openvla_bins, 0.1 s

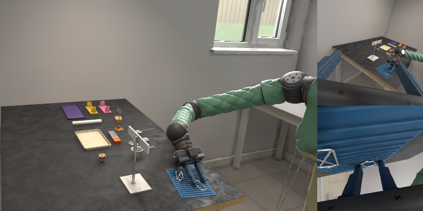R 145 273 1095, 34 80 -50, 88 -8 47, 31. L 417 119 646, -88 -14 45, 47 -22 86, 110. Camera 601, 8 -95 -31

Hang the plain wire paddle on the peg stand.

128 128 128 128 128 128 51 128 128 128 128 128 128 255
